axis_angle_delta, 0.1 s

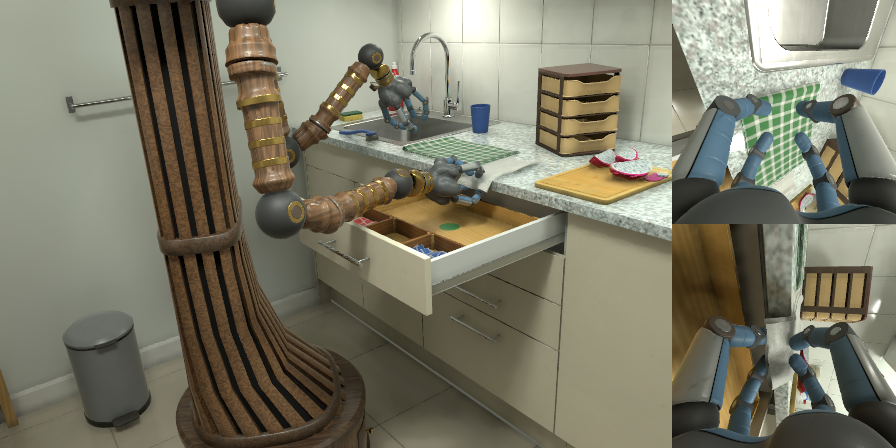R 667 14 902, 89 42 -18, 41 -59 70, 37, tips 0 -34 173, 23 1 169, 1 23 169, -33 -4 174. L 589 406 1013, 52 24 -82, 23 89 40, 55, tips 0 37 179, 37 0 179, 0 -38 179, -38 0 179. Base. Camera 108 -1552 1413, 9 93 -35, 99 -12 -8

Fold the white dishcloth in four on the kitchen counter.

right position: -0.4 0.0 0.4; rotation: 0.45 -0.84 0.30 0.2; gripper: 2.0; thumb: 0.0 0.9 -0.2; index: -0.6 -0.1 0.0; middle: -0.1 -0.6 -0.1; ring: 1.8 0.4 -0.7
left position: 0.0 0.0 0.0; thumb: 0.0 0.0 0.0; index: 0.0 0.0 0.0; middle: 0.0 0.0 0.0; ring: 0.0 0.0 0.0
